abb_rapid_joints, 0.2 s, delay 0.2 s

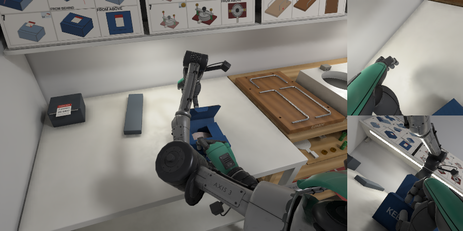R joints 59 -16 -93 81 -43 -75 88, 446 312 869, 76 30 -57, 53 22 82, 7, tips 18 31 106, 18 62 108, 6 44 74, -10 40 66, -21 39 60. L joints 77 42 -44 76 55 -86 17, 654 291 907, -18 1 -98, -98 5 18, 96, tips 15 37 105, 21 -130 107, 4 -130 108, -12 -131 104, -31 -125 84. Torso joints 177. Base. Camera -8 464 1406, 76 -11 -63, -14 -99 0
T_ROB_R: MoveAbsJ [59.3,-16.0,-93.2,81.1,-43.5,-75.1,87.6], vmax, fine, tool0;
T_ROB_R: g_MoveTo 7.3;
T_ROB_R: Set_thumb [18.0,30.9,106.3];
T_ROB_R: Set_index [17.8,62.4,107.6];
T_ROB_R: Set_middle [6.2,44.0,73.9];
T_ROB_R: Set_ring [-9.8,40.2,66.0];
T_ROB_R: Set_little [-21.3,39.4,59.9];
T_ROB_L: MoveAbsJ [77.3,41.6,-44.2,75.8,55.3,-86.2,17.1], vmax, fine, tool0;
T_ROB_L: g_MoveTo 96.0;
T_ROB_L: Set_thumb [15.0,37.4,105.2];
T_ROB_L: Set_index [20.6,-130.1,107.0];
T_ROB_L: Set_middle [4.1,-130.1,107.9];
T_ROB_L: Set_ring [-12.4,-130.9,104.1];
T_ROB_L: Set_little [-30.6,-124.8,83.7];
Set_torso [176.7];
Set_base [0.0,0.0,0.0];

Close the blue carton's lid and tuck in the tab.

T_ROB_R: MoveAbsJ [59.2,-15.9,-93.3,80.5,-43.4,-75.0,87.9], vmax, fine, tool0;
T_ROB_R: g_MoveTo 5.6;
T_ROB_R: Set_thumb [17.5,31.9,106.3];
T_ROB_R: Set_index [17.7,58.8,106.8];
T_ROB_R: Set_middle [6.2,44.0,73.8];
T_ROB_R: Set_ring [-9.9,40.2,65.8];
T_ROB_R: Set_little [-21.6,39.2,59.1];
T_ROB_L: MoveAbsJ [68.8,50.4,-42.7,91.8,58.5,-87.4,24.3], vmax, fine, tool0;
T_ROB_L: Set_thumb [14.2,37.5,105.1];
T_ROB_L: Set_index [20.6,-130.2,106.9];
T_ROB_L: Set_middle [4.3,-129.8,108.4];
T_ROB_L: Set_ring [-12.5,-130.4,104.0];
T_ROB_L: Set_little [-31.1,-124.8,84.4];
Set_base [-0.1,-0.1,0.0];
